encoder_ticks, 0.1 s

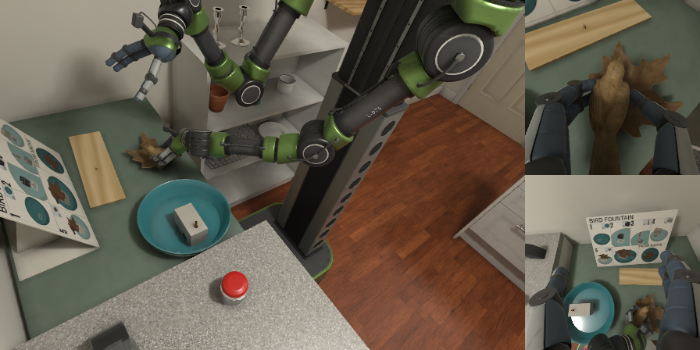R joints 8 15 133 47 -99 92, 600 -203 1218, 76 0 -65, 1 -100 1, 126, tips 0 -75 146, 12 74 147, -12 74 147. L joints -47 22 55 57 -45 46, 492 -309 843, 53 -49 -70, -68 -74 0, 42, tips 0 29 144, 12 -30 147, -12 -30 147. Torso joints 704. Base. Camera 802 470 1650, -52 -47 -72, -79 58 19
2143,2222,3556,2581,916,3089,126,0,-75,146,12,74,147,-12,74,147,1509,2298,2674,2698,1535,2576,42,0,29,144,12,-30,147,-12,-30,147,704,0,0,2048

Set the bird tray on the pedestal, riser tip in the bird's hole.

2142,2221,3557,2581,916,3090,126,0,-75,146,12,73,147,-12,75,147,1518,2274,2766,2652,1491,2643,27,0,-1,132,12,-4,138,-12,-4,138,705,0,0,2048
